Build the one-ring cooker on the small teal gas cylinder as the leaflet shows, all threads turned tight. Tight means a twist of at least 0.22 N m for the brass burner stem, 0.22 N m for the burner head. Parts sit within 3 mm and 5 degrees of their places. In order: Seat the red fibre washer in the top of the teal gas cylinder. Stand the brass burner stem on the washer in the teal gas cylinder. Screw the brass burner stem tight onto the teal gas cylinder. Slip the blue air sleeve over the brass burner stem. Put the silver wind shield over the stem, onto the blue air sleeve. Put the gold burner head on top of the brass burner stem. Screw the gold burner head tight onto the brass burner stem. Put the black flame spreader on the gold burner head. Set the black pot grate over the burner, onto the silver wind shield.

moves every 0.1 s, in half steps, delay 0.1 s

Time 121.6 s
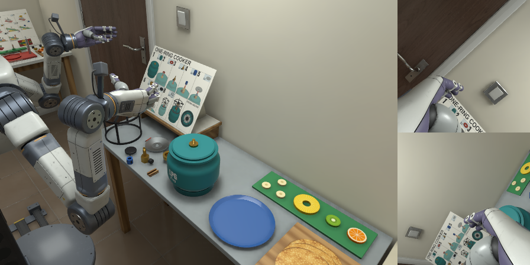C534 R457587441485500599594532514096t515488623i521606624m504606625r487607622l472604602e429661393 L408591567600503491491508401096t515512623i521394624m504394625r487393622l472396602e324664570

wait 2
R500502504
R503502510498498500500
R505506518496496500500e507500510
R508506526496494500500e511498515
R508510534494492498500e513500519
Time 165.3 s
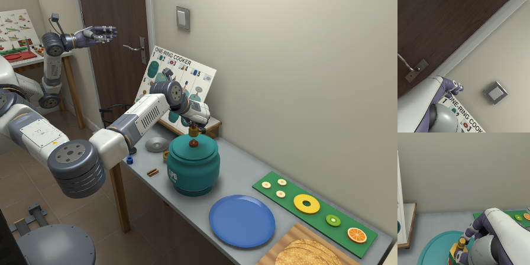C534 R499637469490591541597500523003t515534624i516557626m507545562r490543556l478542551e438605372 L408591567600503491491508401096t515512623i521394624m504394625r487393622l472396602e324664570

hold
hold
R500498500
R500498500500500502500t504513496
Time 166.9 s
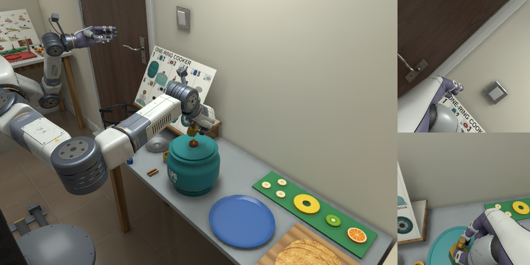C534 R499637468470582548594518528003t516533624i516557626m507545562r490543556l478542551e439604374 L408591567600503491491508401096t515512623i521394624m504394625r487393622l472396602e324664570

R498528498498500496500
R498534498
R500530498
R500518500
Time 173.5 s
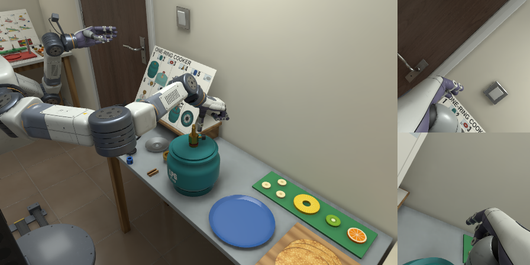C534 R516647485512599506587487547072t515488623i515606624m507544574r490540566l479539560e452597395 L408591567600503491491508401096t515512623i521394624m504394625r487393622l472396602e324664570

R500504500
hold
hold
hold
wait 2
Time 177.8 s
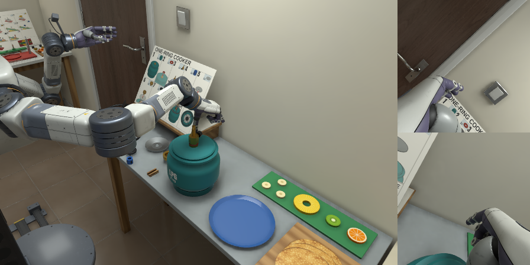C534 R514650486512599506588487547068t518492623i515606624m507544574r490540566l479539560e452597396 L408591567600503491491508401096t515512623i521394624m504394625r487393622l472396602e324664570

R528502430t498500500
R500500426
R476500429t497500500
R451500445t497500500
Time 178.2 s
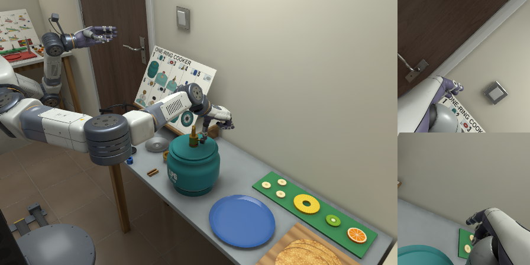C534 R520650475512599506588487546067t518492623i515606624m507544574r490540566l479539560e449600389 L408591567600503491491508401096t515512623i521394624m504394625r487393622l472396602e324664570

R434500464t497500500
R426500494
R429500520
R441502548t500498500
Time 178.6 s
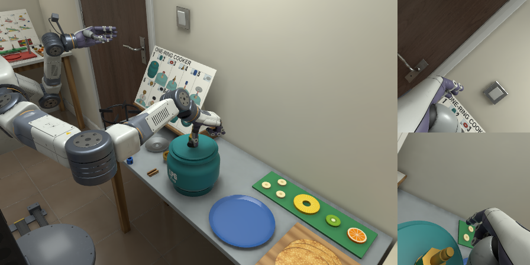C534 R510650467513599506588486546065t514494623i515606624m507544574r490540566l479539560e443603379 L408590567600503491491508401096t515512623i521394624m504394625r487393622l472396602e324664570

R460500565t501498500e524480537
R486500575t503498500e535474554
R512500573e538470564
R540502562t504501500
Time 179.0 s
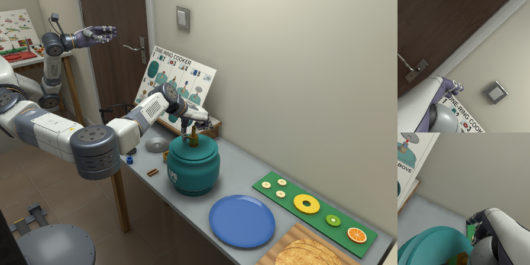C534 R501650477512599506587486547068t513491623i515606624m507544574r490540566l479539560e446601384 L408590567600503491491508401096t515512623i521394624m504394625r487393622l472396602e324664570

R559500547
R571500520
R574500496
R561502476
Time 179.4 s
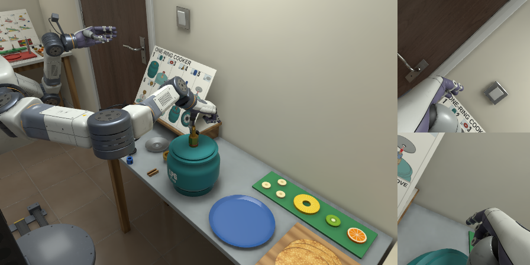C534 R510650486512599506588487547068t517492623i515606624m507544574r490540566l479539560e452597395 L408591567600503491491508401096t515512623i521394624m504394625r487393622l472396602e324664570

R542500471
R521500479t498500500
hold
Rt497500500
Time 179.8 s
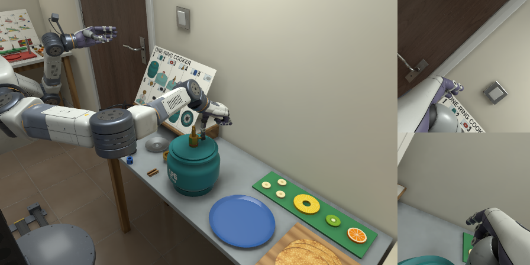C534 R519650482512599506588487546068t518492623i515606624m507544574r490540566l479539560e452598395 L408591567600503491491508401096t515512623i521394624m504394625r487393622l472396602e324664570

hold
hold
Rt497501500
hold
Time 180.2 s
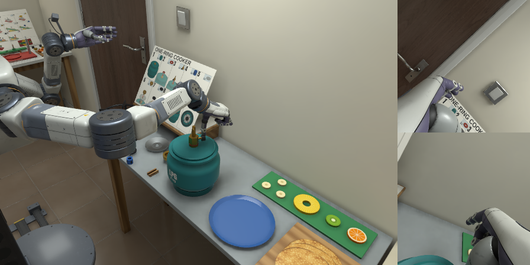C534 R519650482512599506588486546068t517492623i515606624m507544574r490540566l479539560e452598395 L408591567600503491491508401096t515512623i521394624m504394625r487393622l472396602e324664570

hold
R502500498
R502500494t498500500
R503500490
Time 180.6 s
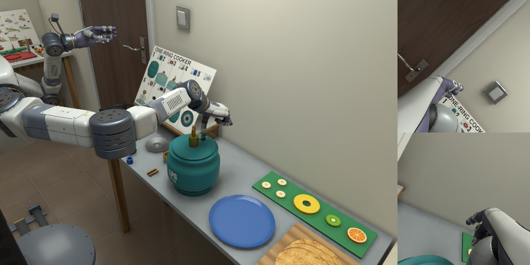C534 R519650482512599506588486546067t516492623i515606624m507544574r490540566l479539560e452598395 L408591567600503491491508401096t515512623i521394624m504394625r487393622l472396602e324664570

R503500488
R505500488
R505500488
R505500486
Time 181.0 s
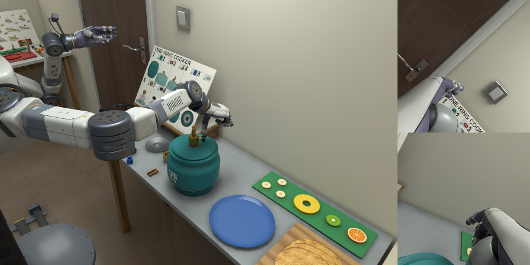C534 R520650480512599506588486546067t516493623i515606624m507544574r490540566l479539560e451598394 L408591567600503491491508401096t515512623i521394624m504394625r487393622l472396602e324664570

R503502484
R503502484t496500500
R503502484
R503502484t494500500
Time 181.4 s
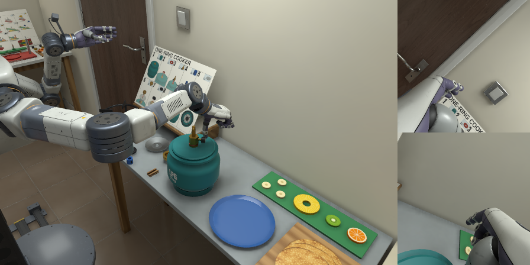C534 R521650478512599506588486546066t518493623i515606624m507544574r490540566l479539560e451599392 L408591567600503491491508401096t515512623i521394624m504394625r487393622l472396602e324664570

R501502482
R499502482t492499499
R499502480t491499499
R499502480t490499499
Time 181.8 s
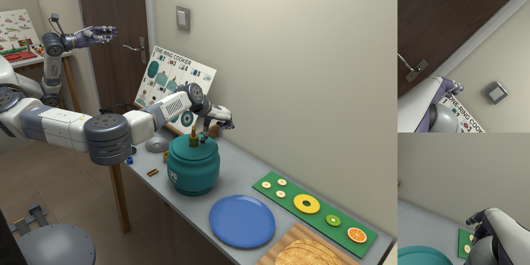C534 R521650476512599506588486546064t520496624i515606624m507544574r490540566l479539560e450599390 L408591567600503491491508401096t515512623i521394624m504394625r487393622l472396602e324664570

R499504480t488498499
R502502502500498500500t487495498
Rt486498499
R504502504t485495498
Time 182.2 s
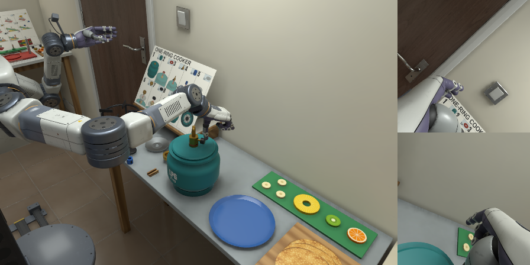C534 R520650475512599507588486545061t520499625i515606624m507544574r490540566l479539560e449600389 L408591567600503491491508401096t515512623i521394624m504394625r487393622l472396602e324664570

Rt493498499
Rt503494500
Rt508493500
Rt508494500
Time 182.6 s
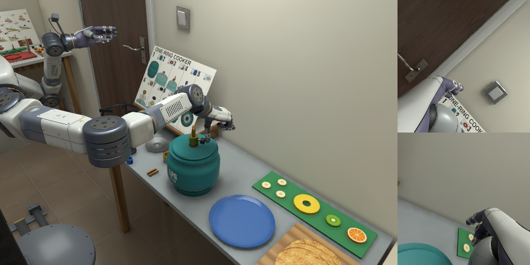C534 R521650475512599507588486546066t507494623i515606624m507544574r490540566l479539560e450600390 L408591567600503491491508401096t515512623i521394624m504394625r487393622l472396602e324664570

Rt508494499
Rt509494499
R496500502t510493498
R494502498500500500500t510492498
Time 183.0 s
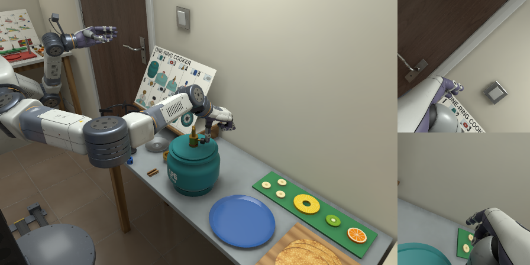C534 R521650475512599507587486547067t510492624i515606624m507544574r490540566l479539560e450600390 L408591567600503491491508401096t515512623i521394624m504394625r487393622l472396602e324664570

R492502494500498500500t510492498
R490502493t508492498
R489502491t509490497
R487502489500502500500t509488496
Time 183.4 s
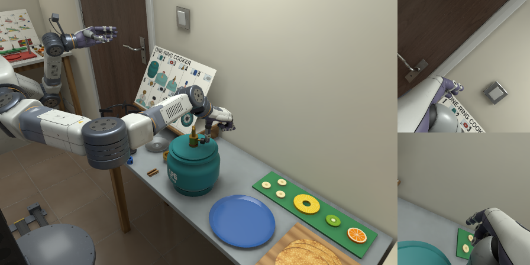C534 R521650474512599507587486548066t513494624i515606624m507544574r490540566l479539560e449600389 L408591567600503491491508401096t515512623i521394624m504394625r487393622l472396602e324664570

R485502487t507486495
R483502489t504484494
R483502489t503483494
R483500491t508483495
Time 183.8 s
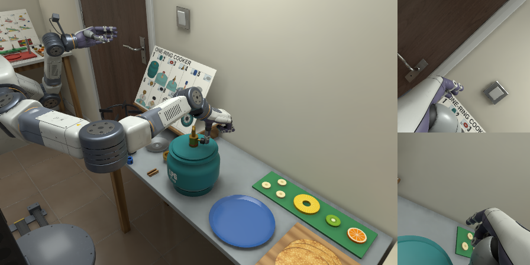C534 R520650471513599507587486548063t515496624i515606624m507544574r490540566l479539560e448601386 L409591567600503491491508401096t515512623i521394624m504394625r487393622l472396602e324664570

R481498491t509484495
R498498500500500500500t508485495
R498500504t505483494
Rt498484494
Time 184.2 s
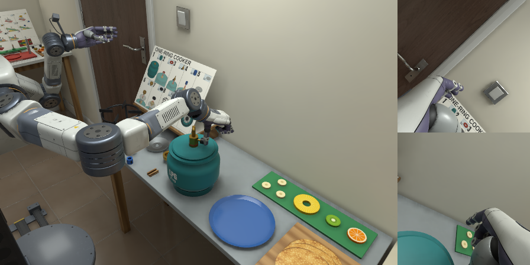C534 R520650470513599507587485548064t515496624i515606624m507544574r490540566l479539560e447601385 L409591567600503491491508401096t515512623i521394624m504394625r487393622l472396602e324664570

Rt502486495
Rt504488496
hold
Rt502500500
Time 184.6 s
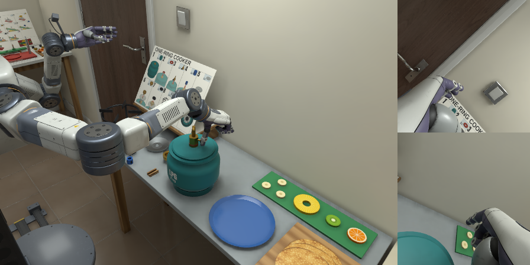C534 R519650470513599507586485548078t515481619i515606624m507544574r490540566l479539560e447601385 L408590567600503491491508401096t515512623i521394624m504394625r487393622l472396602e324664570

Rt500503501
Rt499505502
Rt497507502
R498500502t502507503
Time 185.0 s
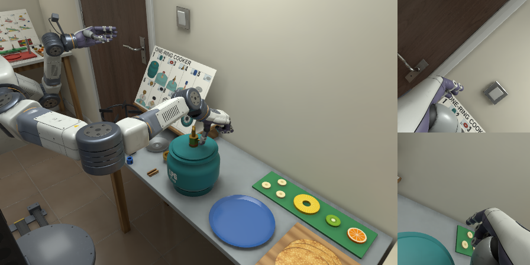C534 R519650470513599507587485548079t516481619i515606624m507544574r490540566l479539560e447601385 L408591567600503491491508401096t515512623i521394624m504394625r487393622l472396602e324664570

R496500500500502502500t503506503
R492498498500504502500t504506503
R490498497502504502500t504506502
R490498495t500506502
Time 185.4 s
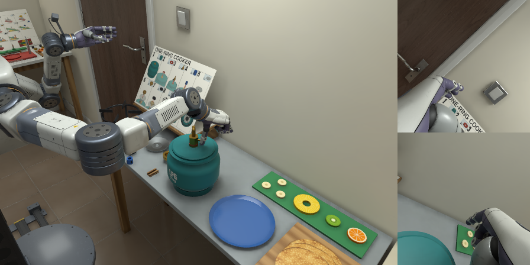C534 R518650470512599506587486547074t514486621i515606624m507544574r490540566l479539560e447601385 L408590567600503491491508401096t515512623i521394624m504394625r487393622l472396602e324664570

R490500495t504504502
R490500493
R490500493t502502500
R488500493t501500500
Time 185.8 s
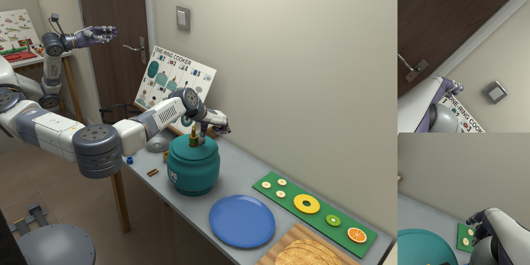C534 R516650469512599507588486546069t516490623i515606624m507544574r490540566l479539560e446602383 L408591567600503491491508401096t515512623i521394624m504394625r487393622l472396602e324664570

R488500495t502497500
R488500495t501496500
R488500495t499498500
R486500497t497499500
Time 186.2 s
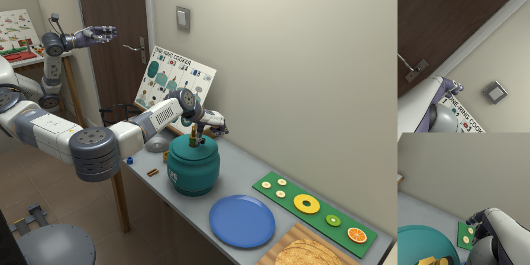C534 R514650468512599507588486546071t518488623i515606624m507544574r490540566l479539560e445603381 L408591567600503491491508401096t515512623i521394624m504394625r487393622l472396602e324664570

R488500497
R486500499
R488500499
R486500499
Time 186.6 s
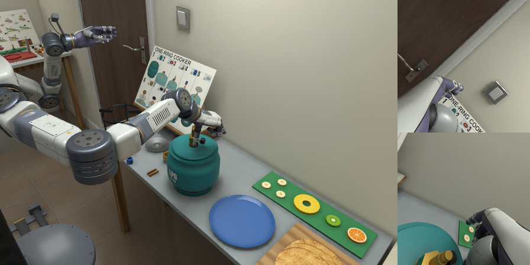C534 R512650467512599507588486546072t516487623i515606624m507544574r490540566l479539560e444603380 L408591567600503491491508401096t515512623i521394624m504394625r487393622l472396602e324664570

R486500501
R486500501
R488500503
R488500503
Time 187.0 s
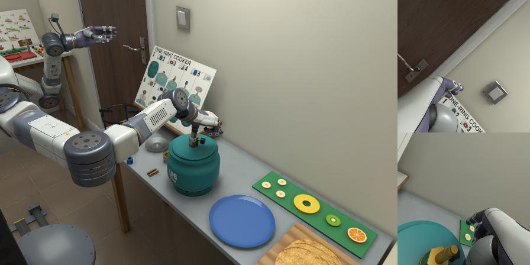C534 R509650467512599507588486546072t516487623i515606624m507544574r490540566l479539560e443604379 L408591567600503491491508401096t515512623i521394624m504394625r487393622l472396602e324664570

R486500505
R486500505
R488500507
R488500507
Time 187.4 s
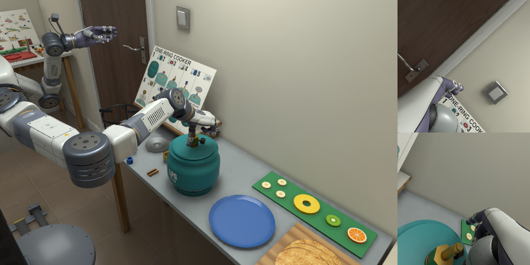C534 R507650468512599507588486546072t516487623i515606624m507544574r490540566l479539560e442604378 L408591567600503491491508401096t515512623i521394624m504394625r487393622l472396602e324664570

R490502507
hold
hold
hold
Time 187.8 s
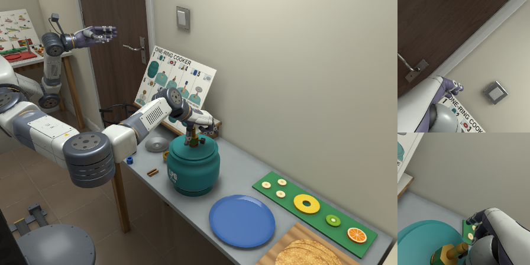C534 R505650469512599507588486546072t516487623i515606624m507544574r490540566l479539560e443604378 L408591567600503491491508401096t515512623i521394624m504394625r487393622l472396602e324664570

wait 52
R492500508498500500500
R487500519
R482500533
R485500543
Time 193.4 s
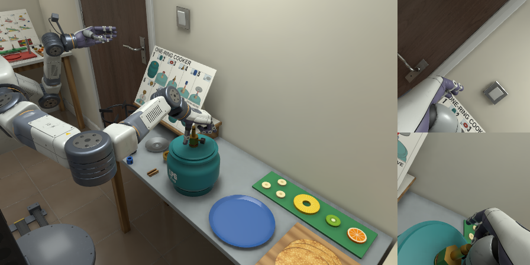C534 R504650471512599506588486546072t516487623i515606624m507544574r490540566l479539560e443603379 L408591567600503491491508401096t515512623i521394624m504394625r487393622l472396602e324664570

R493500549
R503500550
R517500547
R529500542e525482547
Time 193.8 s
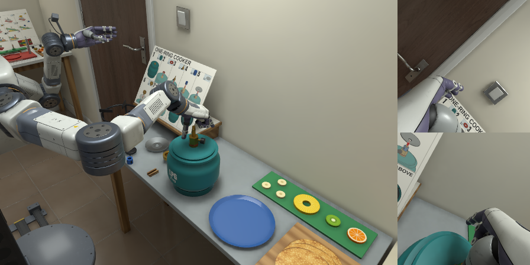C534 R502650480512599506588487546072t516487623i515606624m507544574r490540566l479539560e447602385 L408591567600503491491508401096t515512623i521394624m504394625r487393622l472396602e324664570

R540500532
R545500521
R549502507
R550500495
